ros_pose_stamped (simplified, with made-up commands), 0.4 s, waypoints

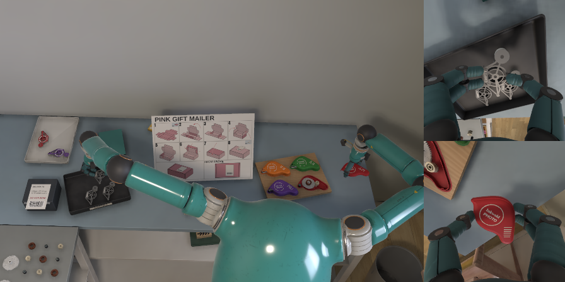R 522 -278 82, 1 -2 -100, 89 -46 2, 66, tips 0 -42 145, 12 40 147, -12 43 146. L 264 750 52, 1 -1 -100, 13 -99 1, 35, tips 0 27 130, 12 -24 131, -12 -25 131. Base. Camera -684 114 1652, 61 11 -79, 21 -98 3
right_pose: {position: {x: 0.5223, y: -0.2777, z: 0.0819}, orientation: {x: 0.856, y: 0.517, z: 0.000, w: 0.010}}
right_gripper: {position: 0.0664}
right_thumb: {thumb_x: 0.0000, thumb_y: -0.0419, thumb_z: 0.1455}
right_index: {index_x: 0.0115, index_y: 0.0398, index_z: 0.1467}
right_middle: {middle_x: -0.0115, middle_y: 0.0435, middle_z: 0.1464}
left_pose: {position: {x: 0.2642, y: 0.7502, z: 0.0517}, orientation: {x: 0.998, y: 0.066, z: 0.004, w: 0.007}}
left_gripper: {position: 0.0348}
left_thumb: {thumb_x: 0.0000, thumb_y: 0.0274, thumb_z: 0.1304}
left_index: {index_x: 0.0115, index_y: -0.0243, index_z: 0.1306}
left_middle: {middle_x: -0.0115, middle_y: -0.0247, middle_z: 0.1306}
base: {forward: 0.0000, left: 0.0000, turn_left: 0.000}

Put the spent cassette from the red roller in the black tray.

right_pose: {position: {x: 0.5223, y: -0.2778, z: 0.0819}, orientation: {x: 0.856, y: 0.517, z: 0.000, w: 0.010}}
right_gripper: {position: 0.0512}
right_thumb: {thumb_x: 0.0000, thumb_y: -0.0297, thumb_z: 0.1444}
right_index: {index_x: 0.0115, index_y: 0.0299, index_z: 0.1457}
right_middle: {middle_x: -0.0115, middle_y: 0.0345, middle_z: 0.1456}
left_pose: {position: {x: 0.2644, y: 0.7519, z: 0.0161}, orientation: {x: 0.998, y: 0.069, z: 0.004, w: 0.005}}
left_gripper: {position: 0.0195}
left_thumb: {thumb_x: 0.0000, thumb_y: 0.0202, thumb_z: 0.1273}
left_index: {index_x: 0.0115, index_y: -0.0203, index_z: 0.1296}
left_middle: {middle_x: -0.0115, middle_y: -0.0188, middle_z: 0.1288}
base: {forward: -0.0001, left: 0.0002, turn_left: 0.000}
